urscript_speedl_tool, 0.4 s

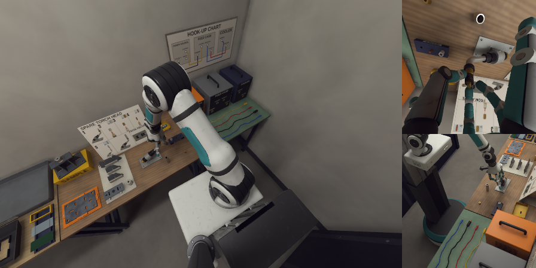R -303 803 496, -20 96 17, -97 -22 9, 28, tips 0 -21 147, 113 -36 129, 13 18 147, -13 18 147, -110 -36 132. Base. Camera 1006, 0 83 56, 100 0 0

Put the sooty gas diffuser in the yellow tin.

speedl(in_tool([0.003, -0.004, 0.009, 0.00, 0.00, 0.00]), a=5)
rq_move(253)
set_thumb([0.000, 0.018, 0.000])
set_index([0.000, 0.000, 0.000])
set_middle([-0.011, -0.014, 0.001])
set_ring([0.011, -0.014, 0.001])
set_little([0.000, 0.000, 0.000])
set_base([0.000, 0.000, 0.000])
